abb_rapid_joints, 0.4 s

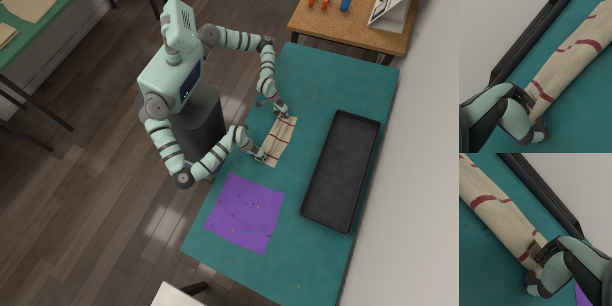R joints 66 52 -57 116 67 -102 108, 539 -138 -1, 0 0 -100, 100 -5 0, 9, tips 14 23 91, 15 53 92, 5 37 62. L joints 64 49 -53 113 65 -99 98, 549 123 -1, 0 0 -100, -100 5 0, 9, tips 14 -23 91, 15 -53 92, 5 -37 62. Torso joints 156. Base. Camera 732 -574 1117, -27 33 -91, 89 45 -10
T_ROB_R: MoveAbsJ [65.5,52.2,-56.8,116.0,66.6,-102.2,107.6], vmax, fine, tool0;
T_ROB_R: g_MoveTo 8.9;
T_ROB_R: Set_thumb [14.0,23.2,90.7];
T_ROB_R: Set_index [14.7,52.8,91.5];
T_ROB_R: Set_middle [5.5,36.6,62.3];
T_ROB_L: MoveAbsJ [63.7,49.0,-53.2,113.2,64.9,-99.2,97.9], vmax, fine, tool0;
T_ROB_L: g_MoveTo 8.9;
T_ROB_L: Set_thumb [14.2,-23.4,90.7];
T_ROB_L: Set_index [14.8,-52.9,91.7];
T_ROB_L: Set_middle [5.4,-36.9,62.2];
Set_torso [156.4];
Set_base [0.0,0.0,0.0];

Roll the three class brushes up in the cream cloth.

T_ROB_R: MoveAbsJ [65.5,52.2,-56.8,115.9,66.6,-102.1,107.6], vmax, fine, tool0;
T_ROB_R: g_MoveTo 0.3;
T_ROB_R: Set_thumb [14.9,27.8,90.8];
T_ROB_R: Set_index [15.5,45.1,91.9];
T_ROB_R: Set_middle [5.2,36.8,61.8];
T_ROB_L: MoveAbsJ [63.7,49.0,-53.2,113.1,64.9,-99.2,97.9], vmax, fine, tool0;
T_ROB_L: g_MoveTo 0.9;
T_ROB_L: Set_thumb [14.3,-28.2,90.7];
T_ROB_L: Set_index [15.1,-45.1,91.6];
T_ROB_L: Set_middle [5.4,-36.4,61.7];
